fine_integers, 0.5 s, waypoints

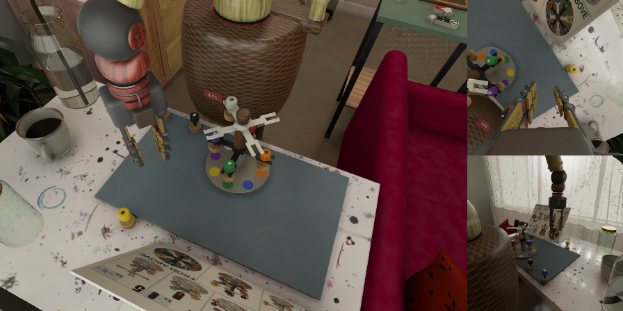R 516 30 176, -1 0 -100, 87 -50 -1, 38. Camera 783 330 680, -55 -23 -80, -45 89 5
51643,3014,17625,-27127,-15738,184,3807

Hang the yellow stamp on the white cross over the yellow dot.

61796,512,8787,-26258,-17334,51,3808
